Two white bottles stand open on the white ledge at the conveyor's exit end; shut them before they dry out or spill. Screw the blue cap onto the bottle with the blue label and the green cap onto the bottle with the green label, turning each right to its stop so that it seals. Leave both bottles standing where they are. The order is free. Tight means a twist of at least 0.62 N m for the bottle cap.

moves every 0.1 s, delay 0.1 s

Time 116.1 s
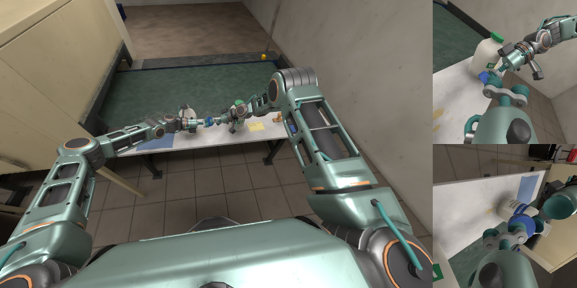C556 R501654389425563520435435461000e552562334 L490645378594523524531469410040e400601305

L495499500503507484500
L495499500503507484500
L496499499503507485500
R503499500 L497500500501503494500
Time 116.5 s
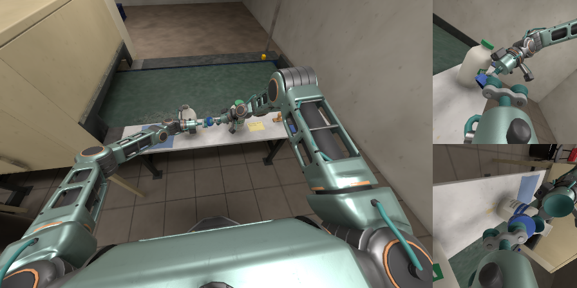C557 R501654388426564521434436461000e552562334 L490645378599500515514467407040e405611303

L499501501499496508500
R502498499 L500501501497492517500
L500502500497491518500
R501498499 L499502500497493515500
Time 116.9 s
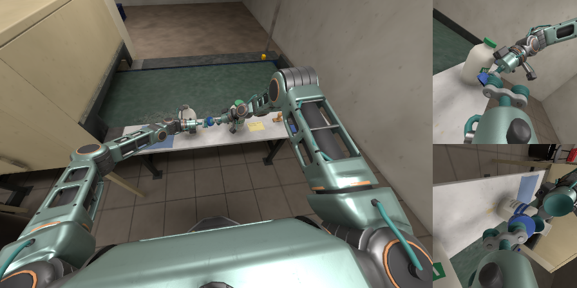C556 R501654388425563520435435461000e552562334 L490645378597512520523468408040e403609304

L499502501498495511500
R502498500 L499502501499497507500
L498502501499499504500
R502497500
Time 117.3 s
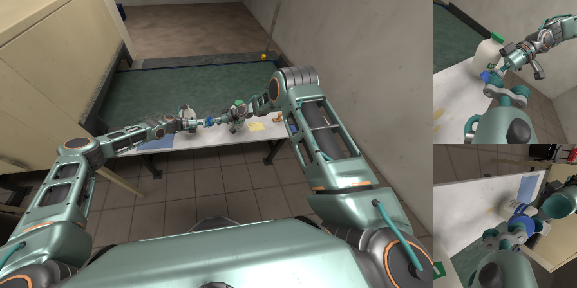C557 R501654388425563521434436461000e552561334 L491646378593525526533470411040e400601305

hold
hold
hold
hold
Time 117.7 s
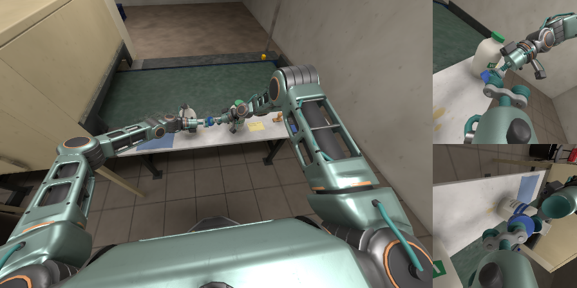C556 R502653388426563521434436461000e552561334 L491646379593526525533470411040e400601305

hold
L497502499500500498500
L496501499501502493500
R501499500 L496501500501505490500
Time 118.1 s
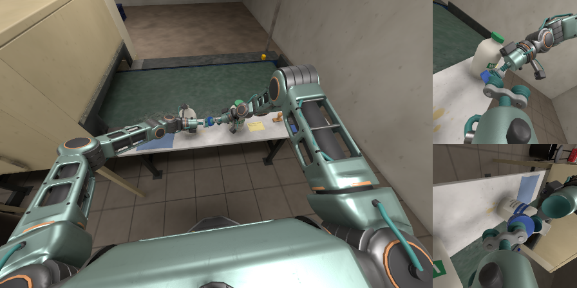C556 R501653388426564521434436460000e552561334 L490646378594523525532469410040e400601305

L496501500501506488500
L496501500501505488500
R502499499 L497501500501504489500
L497501500501503493500
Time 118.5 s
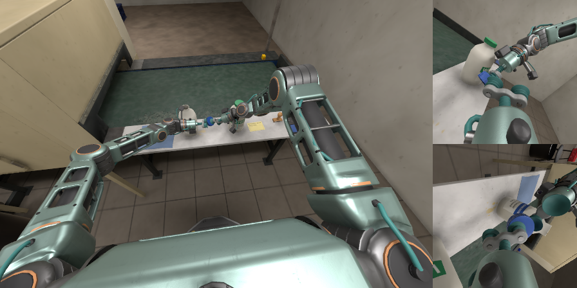C557 R501653388426564521434436461000e552561334 L490646378598507518519467408040e403609304

L497501500500502497500
L498501500
R501499500
hold
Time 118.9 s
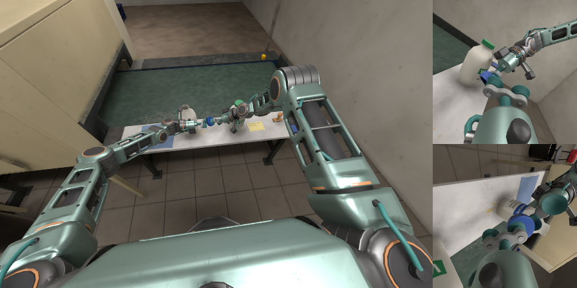C556 R502653388425563520435436460000e552561334 L489646378599502516516467407040e406612304

hold
hold
hold
hold
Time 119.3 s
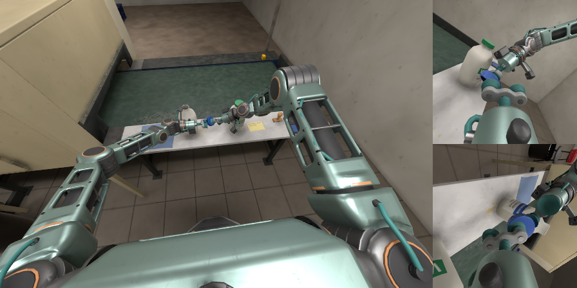C556 R502653388425563520435435460000e552561334 L489646378599503516515466407040e405612304

hold
hold
R499501500
hold
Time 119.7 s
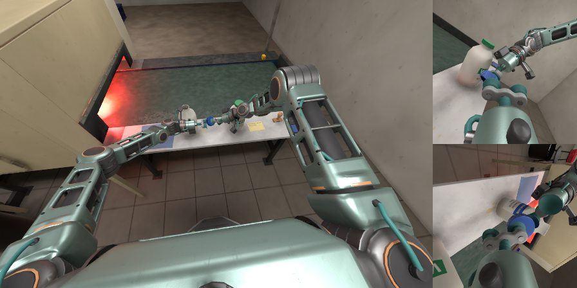C556 R502653388425563520435435460000e552561334 L489646378599503516515466407040e405612304

hold
hold
R508500498498501494500 L489500496
R513501496496502489500 L478500493501500502500
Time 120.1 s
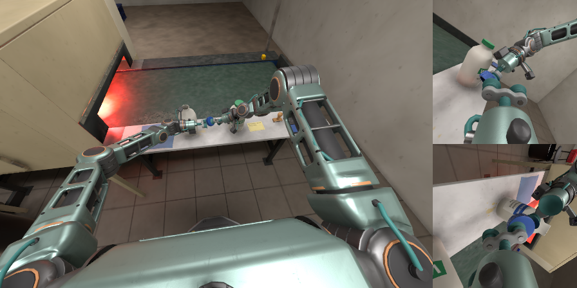C557 R502653388425563520435435460000e552561334 L489646378599503515515466407040e405612303

R506509498492504482500 L470502491503499512500
R495519501489505475500 L468504490505499523500
R488527503488505471500 L469507490506499530500
R485532504489506471500 L474509492506500532500
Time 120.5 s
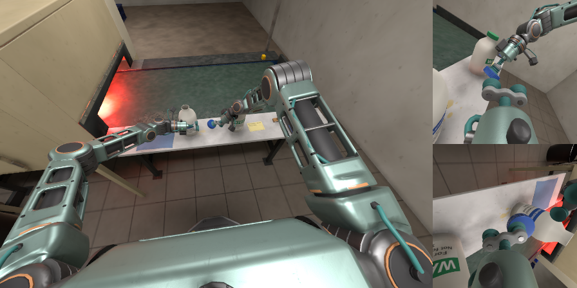C556 R504659388445582513418450471000e545558332 L476647374596523518523476406040e394603302

R483537504491506471500 L478509493506501532500
R482540503492505472500 L479509494505501531500
R482537502494504477500 L481507494504501527500
R485530501496504482500 L485505495503502521500
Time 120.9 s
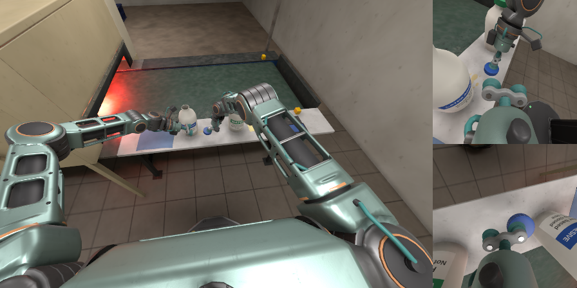C556 R496674389480598502404480482000e531572329 L467651371577561521530496405040e389581303

R491523500498503488500 L491503497502501514500
R495516499499501492500 L496502499501501508500
R498511499
R500508500 L500500500
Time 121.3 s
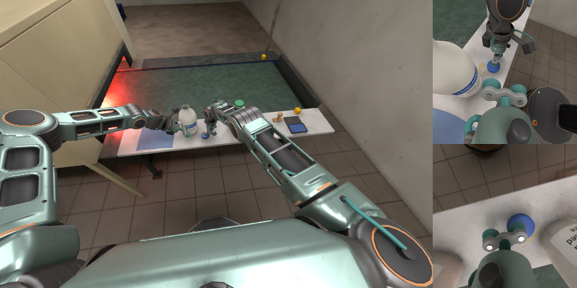C556 R493683389493600499401493486000e527590327 L463652370565573522528504404040e391572304

R501506500
R500503500501500497500
hold
hold
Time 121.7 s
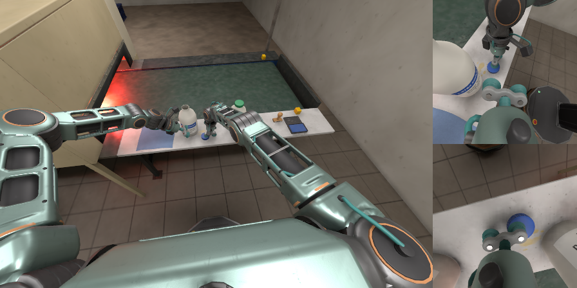C556 R493685389494600500401494486000e527594326 L463652370565573522528503404040e391572304

R501500500500500497500
hold
hold
hold
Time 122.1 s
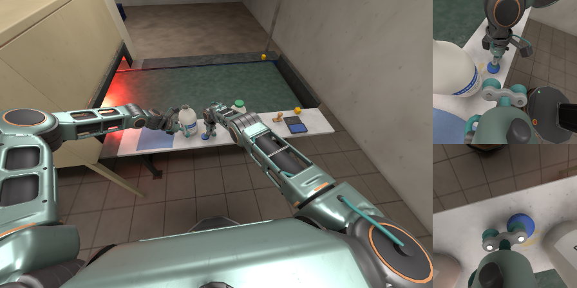C556 R493685389494600499401494486000e527595326 L463652370565573522528503404040e391572304

hold
hold
R501499499
hold
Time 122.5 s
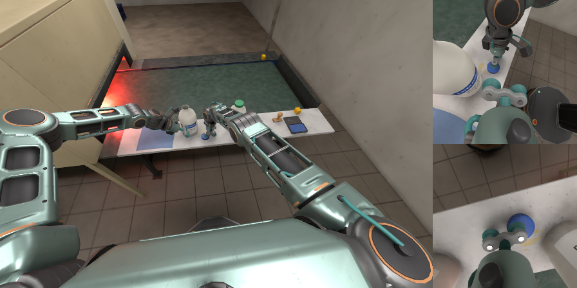C556 R493685389494600499401494486000e527595326 L463652370565573522528503404040e391572304

hold
hold
R500500499500500500530
hold
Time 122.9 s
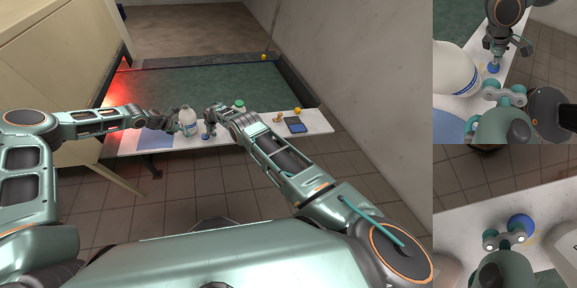C556 R493685389494600499401494486000e527594326 L463652370565573522528503404040e391572304

R501501500
hold
hold
hold
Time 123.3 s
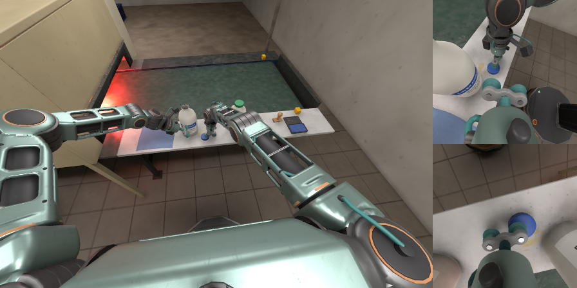C557 R493685389494600499401494486040e527594326 L463652370565573522528503404040e391572304

R500499500
R500497500
R500494500
R501489500
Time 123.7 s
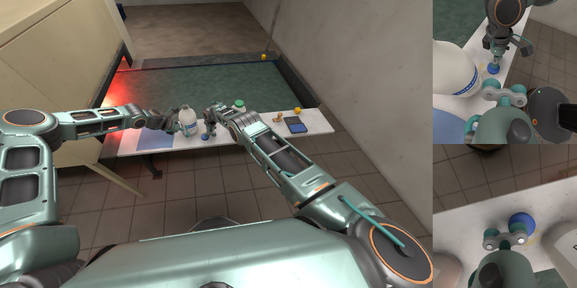C557 R493684389494600499401494486040e527594326 L463652370565573522528503404040e391572304

R503483500 L501500500500500501500
R508480497503502499500 L504503501499501505500
R515477494507505499500 L508505502498501510500
R525471491512508499500 L513508504497502515500
